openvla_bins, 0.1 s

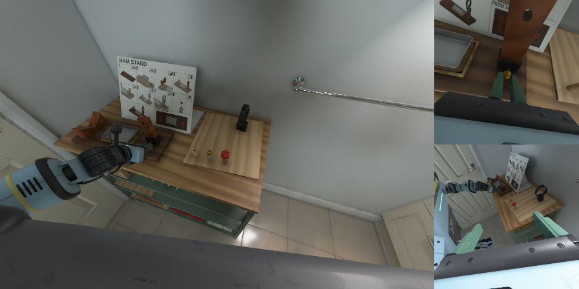R 342 16 194, -78 -6 63, 52 -61 59, 110. L -294 8 609, 19 -19 96, 97 18 -15, 15. Base. Camera 529, 0 -64 -77

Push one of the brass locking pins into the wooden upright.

128 128 128 128 128 128 255 129 126 130 128 131 128 0 128 128 128
